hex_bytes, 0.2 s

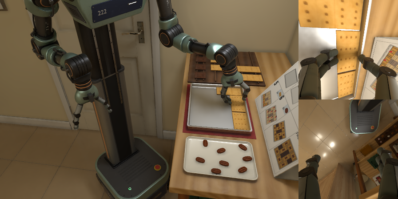R -267 631 700, 0 100 0, 77 0 64, 126, tips 0 -75 146, 12 74 147, -12 74 147. L 356 693 842, 32 95 -6, 93 -32 -17, 46, tips 0 32 145, 12 -31 146, -12 -31 146. Base. Camera 728, -4 62 78, 100 6 0

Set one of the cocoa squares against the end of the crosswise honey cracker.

80080080080080080000080080080080080080080080080080180C7E7800800800A21800800800800800800800800800800800800
